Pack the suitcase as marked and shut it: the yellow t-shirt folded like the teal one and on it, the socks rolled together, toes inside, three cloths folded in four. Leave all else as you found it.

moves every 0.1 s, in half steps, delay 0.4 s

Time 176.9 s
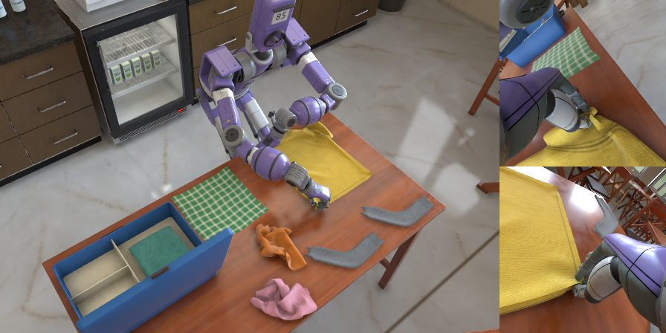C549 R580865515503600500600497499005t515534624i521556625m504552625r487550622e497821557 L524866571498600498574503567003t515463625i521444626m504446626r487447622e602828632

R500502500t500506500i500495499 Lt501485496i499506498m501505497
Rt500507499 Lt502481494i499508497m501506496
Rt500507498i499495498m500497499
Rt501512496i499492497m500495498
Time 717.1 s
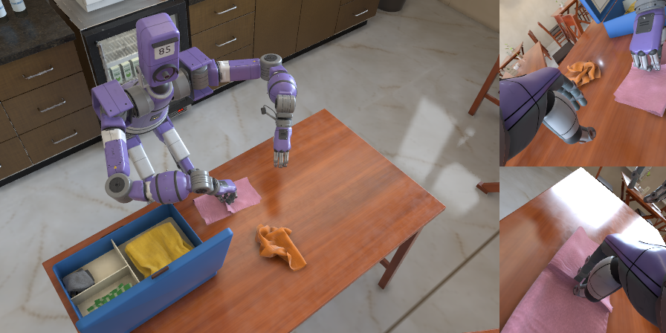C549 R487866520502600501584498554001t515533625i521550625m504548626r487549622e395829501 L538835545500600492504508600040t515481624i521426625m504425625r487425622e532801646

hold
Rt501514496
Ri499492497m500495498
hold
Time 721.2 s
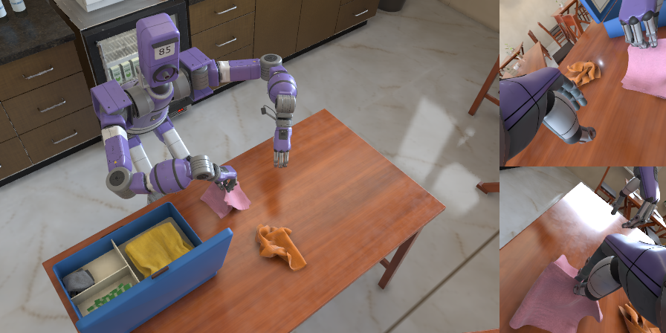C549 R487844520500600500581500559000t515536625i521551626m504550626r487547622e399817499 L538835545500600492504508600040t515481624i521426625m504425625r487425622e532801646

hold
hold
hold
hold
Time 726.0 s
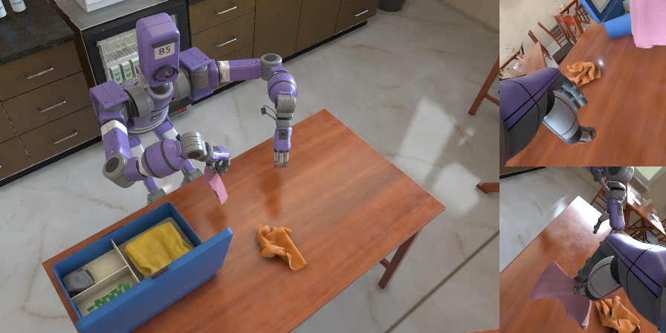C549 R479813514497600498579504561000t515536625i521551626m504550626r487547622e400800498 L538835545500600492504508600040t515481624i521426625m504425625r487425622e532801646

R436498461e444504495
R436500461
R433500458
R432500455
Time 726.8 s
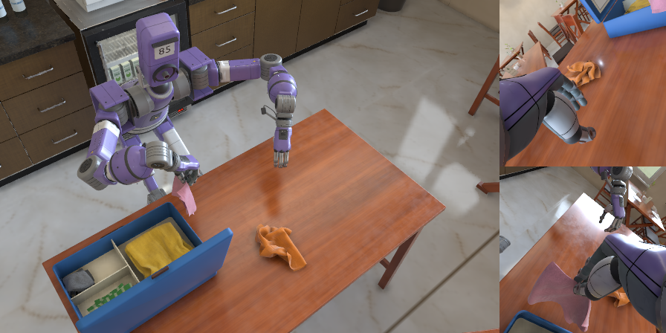C549 R451809496496600497579505561000t515536625i521551626m504550626r487547622e376800495 L538835545500600492504508600040t515481624i521426625m504425625r487425622e532801646

R421500449499500502500
R420498448e457492511
R418500447e459482510
R417502445e461480512
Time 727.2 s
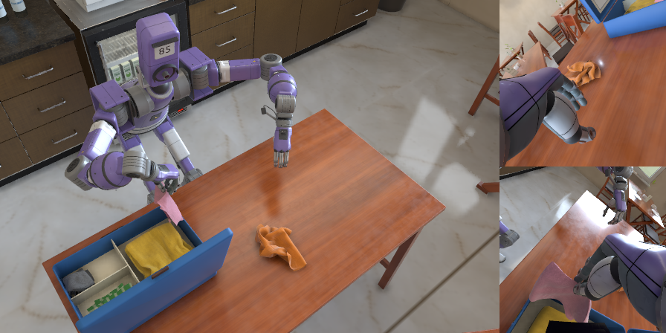C549 R435809486496600497579505561000t515536625i521551626m504550626r487547622e365801496 L538835545500600492504508600040t515481624i521426625m504425625r487425622e532801646

R410500440499500502500e467480513
R414498441e479480509
R427500451e484478508 Le501502498
R451500467e490474509
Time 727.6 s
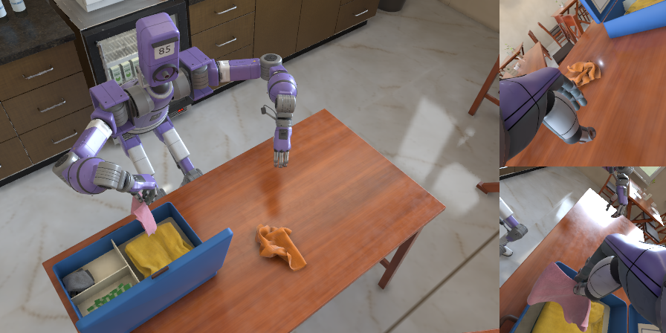C549 R417809474495600497579506561000t515536625i521551626m504550626r487547622e355798499 L538835545500600492504508600040t515481624i521426625m504425625r487425622e532801646

R473498482e493480506
hold
hold
hold
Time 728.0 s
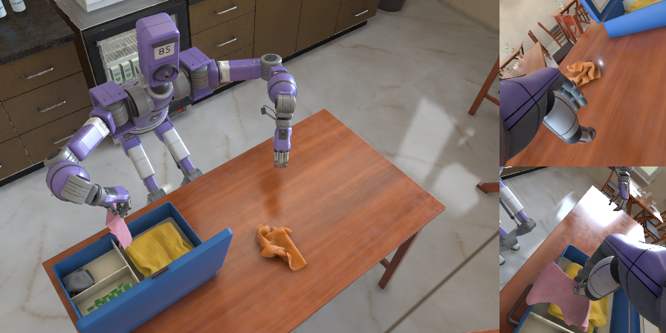C549 R400809462495600497579506561000t515536625i521551626m504550626r487547622e352793500 L538835545500600492504508600040t515481624i521426625m504425625r487425622e532801646

hold
hold
B501499500
B504496500
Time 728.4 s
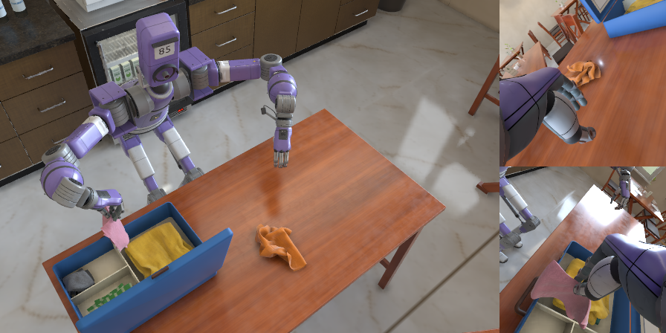C549 R398809461495600496579507561000t515536625i521551626m504550626r487547622e351792501 L538835545500600492504508600040t515481624i521426625m504425625r487425622e532801646

B508491500
B513486500
B517480499
B521476499
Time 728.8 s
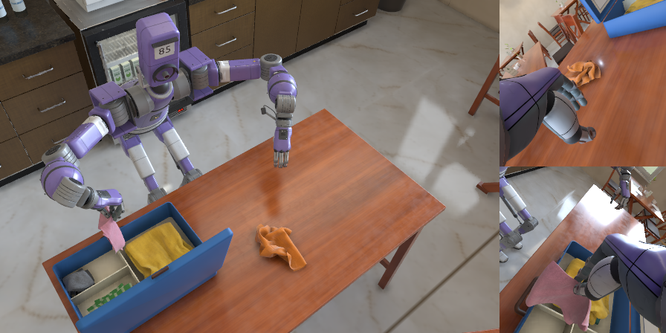C549 R398809461494600496579507561000t515536625i521551626m504550626r487547622e351792500 L538835545500600492504508600040t515481624i521426625m504425625r487425622e532801645

B525472500
B527469500
B529467499
B531465499
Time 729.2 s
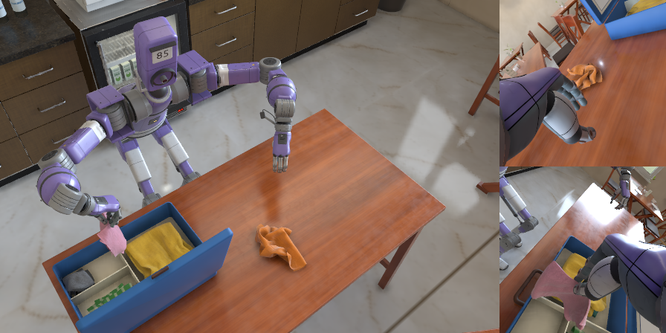C549 R396809452494600496579507560000t515536625i521551626m504550626r487547622e349792489 L536835536500600491504509600040t515481624i521426625m504425625r487425622e530801634

B531465499
B532463499
B531465499
B530466500
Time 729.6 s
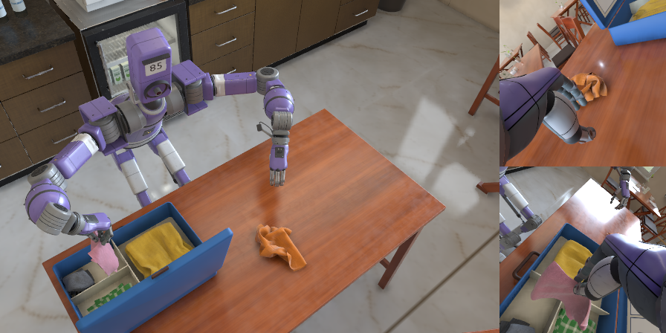C549 R392809433494600496580507560000t515536625i521551626m504550626r487547622e345792471 L532835517500600492505508600040t515481624i521426625m504425625r487425622e526801615

B527469500
B524472499
B521475499
B518479500
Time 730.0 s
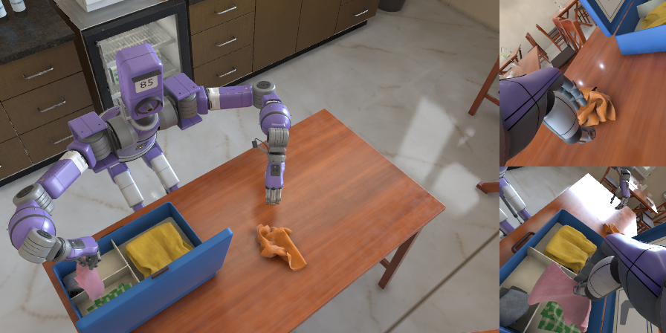C549 R387809412494600496580507560000t515536625i521551626m504550626r487547622e341792450 L528835496500600492505508600040t515481624i521426625m504425625r487425622e522801594

R500500500 B514484500
B510490500
B505495500
hold
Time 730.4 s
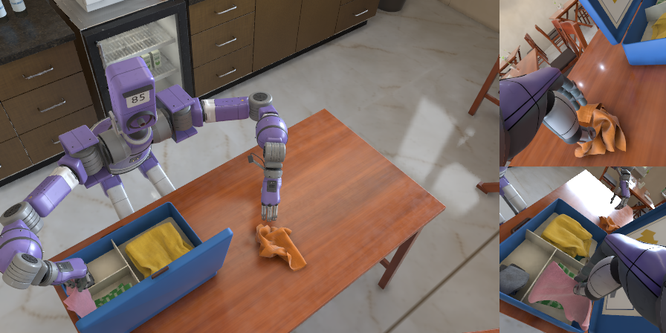C549 R384809397494600496580507560000t515536625i521551626m504550626r487547622e337792436 L525835480500600492505508600040t515481624i521426625m504425625r487425622e519801580

hold
hold
hold
hold
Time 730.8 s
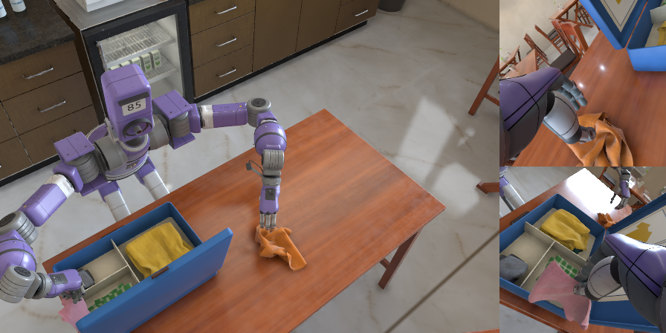C549 R383809391494600496580507560000t515536625i521551626m504550626r487547622e337792432 L524835475500600492505508600040t515481624i521426625m504425625r487425622e519801576

hold
R507512505
R512526507
R512538507500498500500
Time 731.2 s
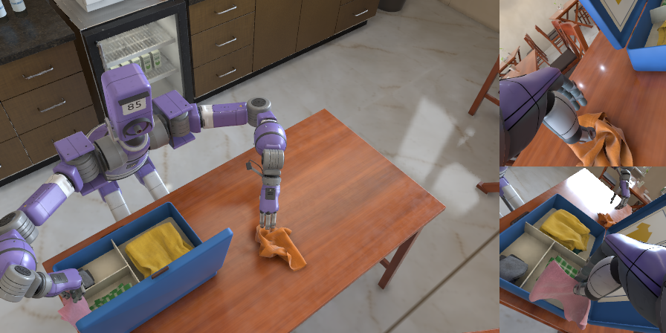C549 R383809392494600496580507560000t515536625i521551626m504550626r487547622e337792432 L524835475500600492505508600040t515481624i521426625m504425625r487425622e519801576

R510546506
R505550504497500501500
R502550501
R500542500499500502500
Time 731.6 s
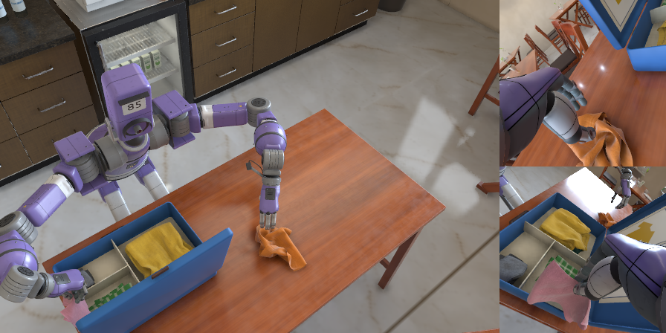C549 R385813393494600496580507560000t515536625i521551626m504550626r487547622e335794432 L524835475500600492505508600040t515481624i521426625m504425625r487425622e519801576

R500530500
R500516500
hold
hold
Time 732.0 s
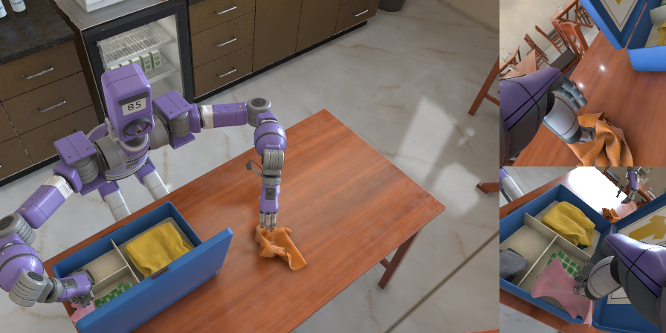C549 R386822393494600495579508560000t515536625i521551626m504550626r487547622e332798433 L524835475500600492505508600040t515481624i521426625m504425625r487425622e519801576

hold
hold
hold
R499498502
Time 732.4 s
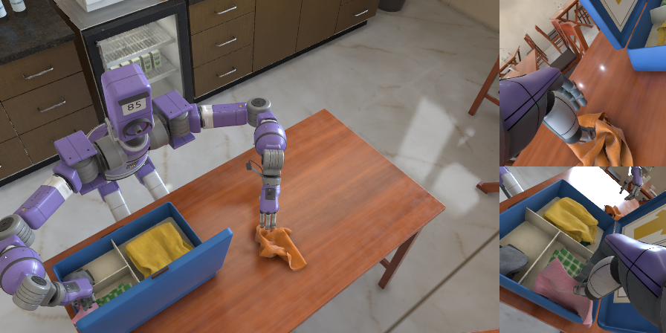C549 R385826393493600495579509561000t515536625i521551626m504550626r487547622e331799433 L524835475500600492505508600040t515481624i521426625m504425625r487425622e519801576

hold
hold
hold
hold
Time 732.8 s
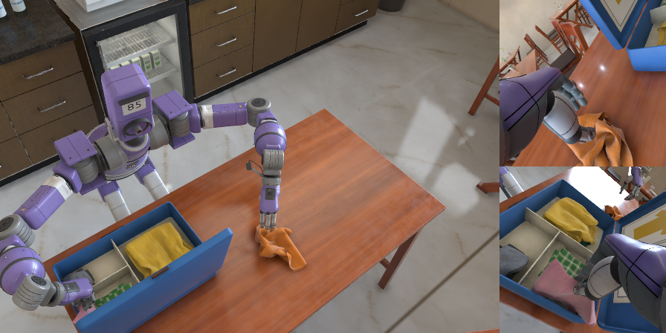C549 R385826394493600495579509560000t515536625i521551626m504550626r487547622e331799434 L524835475500600492505508600040t515481624i521426625m504425625r487425622e519801576

hold
hold
hold
R498500499
